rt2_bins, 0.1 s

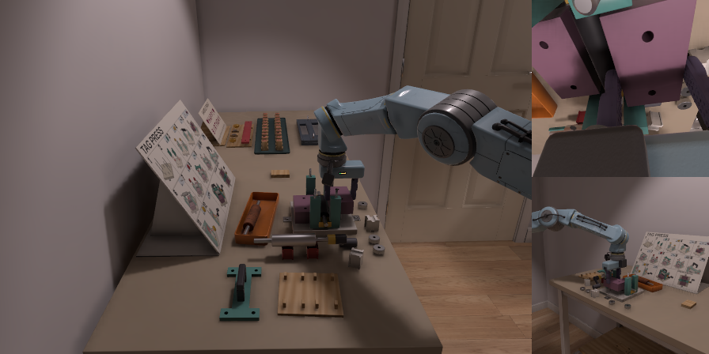R 778 -27 76, 2 -1 -100, -57 -82 0, 53. Base. Camera 127 605 529, 76 -51 -41, -57 -82 -3

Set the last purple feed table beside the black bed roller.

0 127 128 127 128 128 128 100 128 128 128
